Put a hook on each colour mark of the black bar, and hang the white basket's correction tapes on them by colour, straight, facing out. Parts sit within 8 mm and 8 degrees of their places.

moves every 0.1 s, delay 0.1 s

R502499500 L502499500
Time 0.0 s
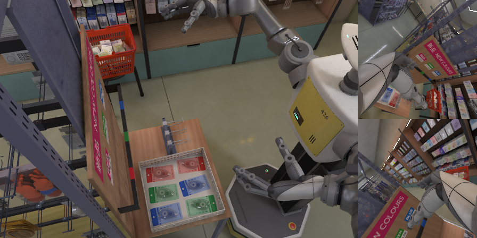C555 R498634443420527447447507584104t509490633i525612635m507613635r489613631e565651525 L550647326456519588579463548103t509510633i525388635m506387635r489387631e614693243

Ri499500500m500498500
Ri497500500m499479498r500489501
Ri494500500m498453484r499455493
Ri493500499m500442458r499437468
Rm501459454r500447443
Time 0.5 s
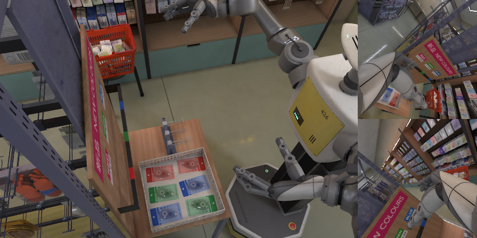C555 R498634443420527447447507584088t509490633i520612635m505576626r488582629e565651525 L550646326456519588579462548103t509510633i525388635m506387635r489387631e614693243

Rm502483467r501476449
Rm501496487r501495477
Rm500498493r501499493
Rm500500495r500500497
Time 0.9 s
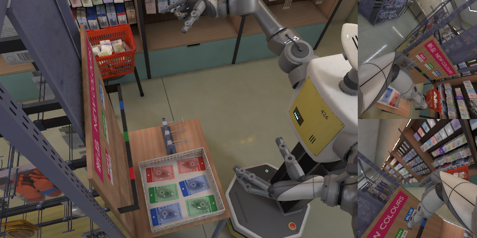C555 R498634443420527447447507584074t509490633i517612634m507547585r489543575e565651525 L550646326456519588579462548103t509510633i525388635m506387635r489387631e614693243

hold
Rm500500499
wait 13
R501502499499499499500
R499509495497498497500
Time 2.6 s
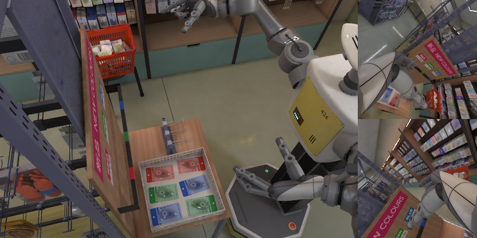C555 R498634443420527447447507584073t509490633i517612634m506547581r489543571e565651525 L550646326456519588579462548103t509510633i525388635m506387635r489387631e614693243

R497520488495496493500
R497532481491493488500
R498542475487491483500
R501551471483491478500
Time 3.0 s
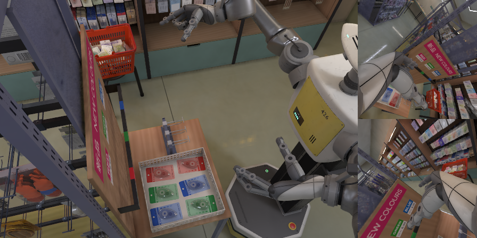C555 R497645436428531438442524578073t509490633i517612634m506547581r489543571e561655524 L550646326456519588579462548103t509510633i525388635m506387635r489387631e614693243

R505558467479491474500
R511562464474492469500
R518564462470494463500e487536497
R523562463467497457500
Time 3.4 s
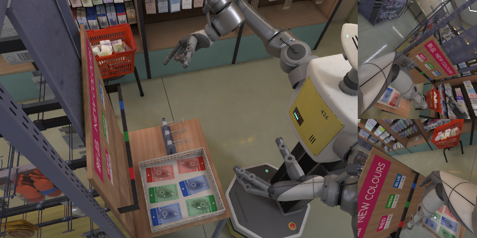C555 R500671420450531419454570555073t509490633i517612634m506547581r489543571e555669523 L550647326456519588579462548103t509510633i525388635m506387635r489387631e614693243

R527556465465502452500
R527549469464507447500
R524542474463511443500e502559498
R518536481463515439500e510561499
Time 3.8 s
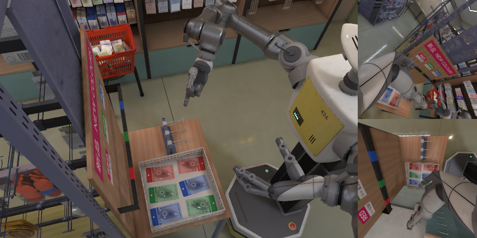C555 R511694405461516409522597508073t509490633i517612634m506547581r489543571e553691522 L550646326456519588579462548103t509510633i525388635m506387635r489387631e614693243

R510531488465519437500e517563500
R501530496467522435500e524564500
R492533504470523434500e530562499
R484539512472524433500e536559499
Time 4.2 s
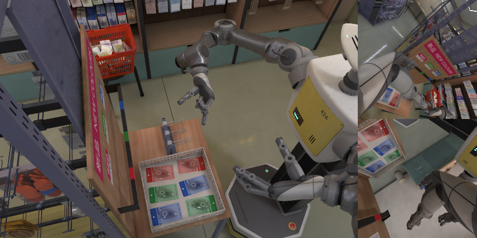C555 R513708401447515417583531453073t509490633i517612634m506547581r489543571e563717522 L550647326456519588579462548103t509510633i525388635m506387635r489387631e614693243

R480545519474525435500e542554499
R480552524476524438500e545548498
R483557528478523442500
R487561530481522447500
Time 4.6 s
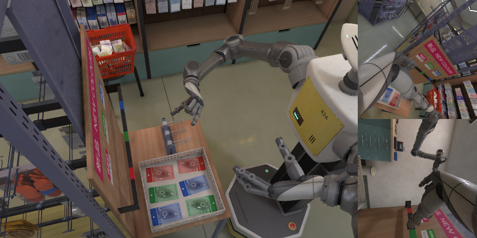C555 R504729410445540427544439434073t509490633i517612634m506547581r489543571e581736522 L550646326456519588579462548103t509510633i525388635m506387635r489387631e614693243

R492561530483521452500
R497558528485519458500
R502551525488516465500
R504542521491513473500
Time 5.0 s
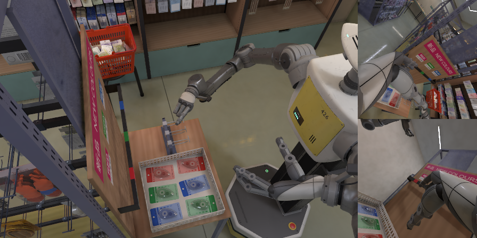C555 R502755422458556428475417450073t509490633i517612634m506547581r489543571e598747521 L550646326456519588579462548103t509510633i525388635m506387635r489387631e614693243

R505532516493510480500
R504519510496506488500
R502508504
R501502501500501499500
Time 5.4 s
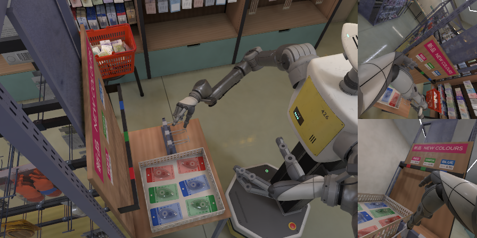C555 R503767428465559427449423462073t509490633i517612634m506547581r489543571e605749520 L550646326456519588579462548103t509510633i525388635m506387635r489387631e614693243

hold
hold
hold
hold
R501498500
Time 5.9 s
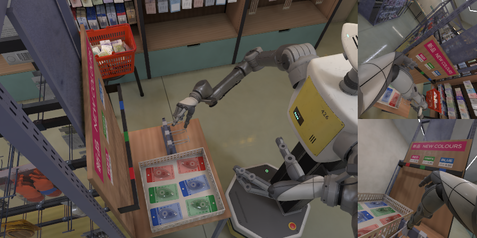C555 R503768428464559428448423462073t509490633i517612634m506547581r489543571e605749520 L550646326456519588579462548103t509510633i525388635m506387635r489387631e614693243

R502498500
hold
hold
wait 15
R500500502501501498500t501504501i500493502
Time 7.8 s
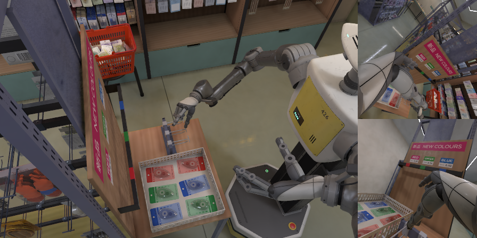C555 R504767428464559428448423462073t509490633i517612634m506547581r489543571e605749520 L550646326456519588579462548103t509510633i525388635m506387635r489387631e614693243

R498501505501502496500t501507501i499489502
R495502508502504493500t501510500i499487501
R492503510504506491500t502510500i500489500
R489505512506508489500t501510500i500490500
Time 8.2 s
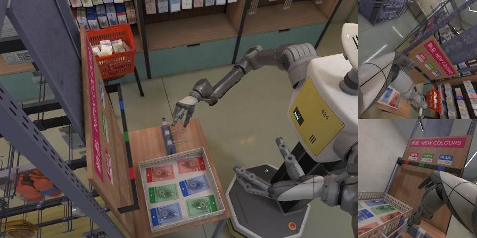C555 R502768430466564431441428463058t510499634i516599636m506547581r489543571e603745523 L550646326456519588579462548103t509510633i525388635m506387635r489387631e614693243

R488506512508508488500t501510500i500490500
R487507513509507487500t502510500i500489500
R485508514509506486500t502510500i500489500
R484509516508505485500t502510500i500489500
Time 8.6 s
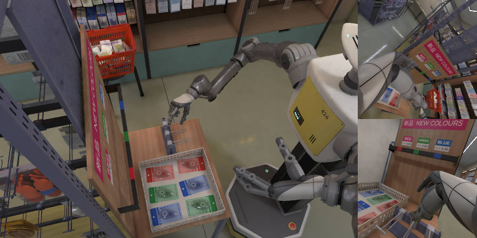C555 R495773437474578444423448463037t512513634i516585636m506547581r489543571e594733529 L550646326456519588579462548103t509510633i525388635m506387635r489387631e614693243

R484509518506505485500t502510500i500494500
R484510521505506484500t501508500i500494500
R485510523504506484500t501507500i500496500
R485510524503507484500t499500500i500493499m500500499
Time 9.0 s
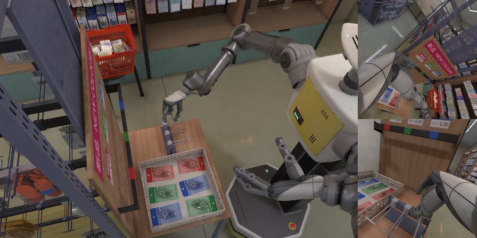C555 R489777445488586450412468466023t514522634i516577636m507547580r489543571e580715533 L550646326456519588579462548103t509510633i525388635m506387635r489387631e614693243

R485511524502507485500t501511498i502483496m500500497r500500498
R487511522501507486500t500501500i500499500m500501500r501500500
R489509518500506488500t500502500i500501500 L501500500
R493508513500505492500i499509502m500500502r500500501
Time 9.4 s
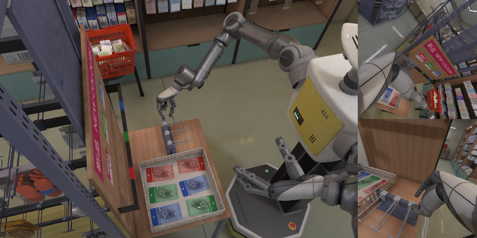C555 R484783454502587452404489475014t515528633i517569634m507547579r489543571e569702531 L550646326456519588579463548103t509510633i525388635m506387635r489387631e614693243

R496506508501503495500
R499503503
R500500501501501499500
hold
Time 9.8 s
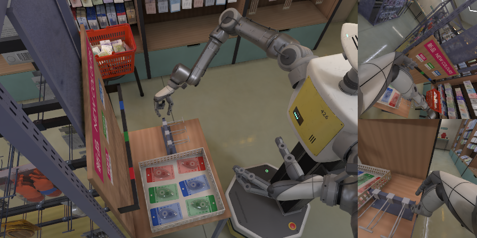C555 R481785458506587452402495479017t515527634i517575636m507547580r489543571e566699530 L550647326456519588579463548103t509510633i525388635m506387635r489387631e614693243

hold
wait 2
R502499499
hold
hold
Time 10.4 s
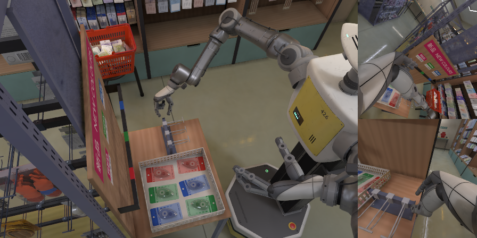C555 R482785458506588452402496479017t515527634i517575636m507547580r489543571e567699530 L550647326456519588579462548103t509510633i525388635m506387635r489387631e614694243

hold
R501503496
R502507492499500501500
R502511491
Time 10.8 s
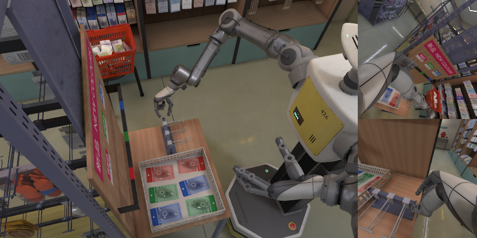C555 R482788455506587451402495479017t515527634i517575636m507547580r489543571e567702530 L550647326456519588579462548103t509510633i525388635m506387635r489387631e614694243

R502512492
R502513491
R502513492
R502511493
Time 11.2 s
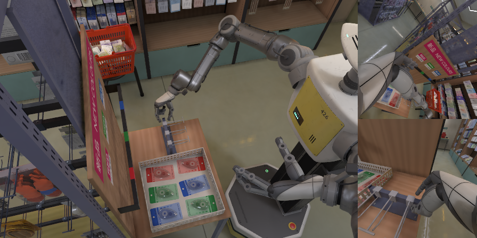C555 R482793452506587451402495479017t515527634i517575636m507547580r489543571e567709528 L550647326456519588579462548103t509510633i525388635m506387635r489387631e614694243

R502509494
hold
R501501499
hold
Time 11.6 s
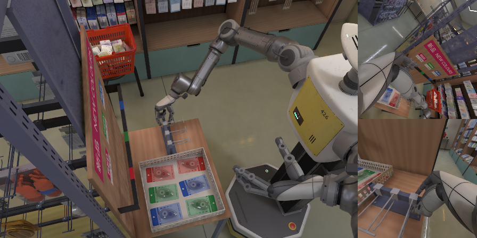C555 R482796451506587451402495479017t515527634i517575636m507547580r489543571e567712527 L550647326456519588579463548103t509510633i525388635m506387635r489387631e614693243

hold
R501499500t500501501i499498500
R501499500499500500500t501504501i500494500
Rt501505500
Rt501506500i500494500
Rt501506500i500494500
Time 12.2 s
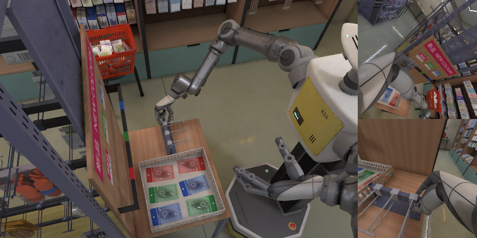C555 R482796451506587451402495479010t515532634i517569636m507547580r489543571e567713527 L550647326456519588579462548103t509510633i525388635m506387635r489387631e614694243

Ri501494500
Rt500501499i500497499
Rt500508498i501490497m500500499r500500499
R502494500t501515495i502483494m500500497r500500497
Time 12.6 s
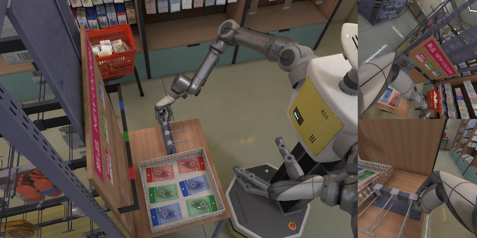C555 R482796451506587451402495479007t516534634i516567636m507547580r489543571e567713527 L550647326456519588579462548103t509510633i525388635m506387635r489387631e614694243

R502488500t502521493i504479492
R501480500t502520493i504479492m500500496r500500497
R502476499t502520493i504478492m500500497r500500497
R502477494t502520493m500500497r500500497
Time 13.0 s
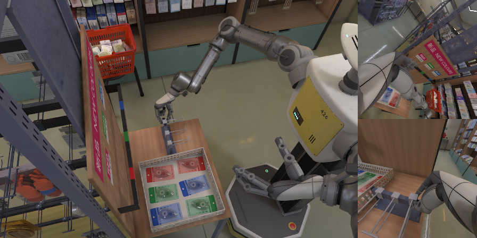C555 R482788450505587451402495480005t516535634i518566636m507547575r489543567e567707529 L550647326456519588579463548103t509510633i525388635m506387635r489387631e614694243

R502479487t502520493m500500497r500501497
R504479475t502520493m500500497r500501497
R506477464t502520493m500500497r500501497
R509475457t502520493m500500497r500501497
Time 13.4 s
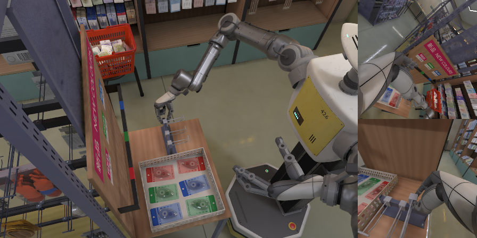C555 R483780441506587451402495480005t516535634i518566636m507547572r489544563e565705528 L550647326456519588579462548103t509510633i525388635m506387635r489387631e614694243

R511474454t502520493m500500497
R511473454t502520493i502479492m500500497r500501498
R512472455t502520493m500501498r500501499
R513471457t502520493m500501498r500501499e480501484
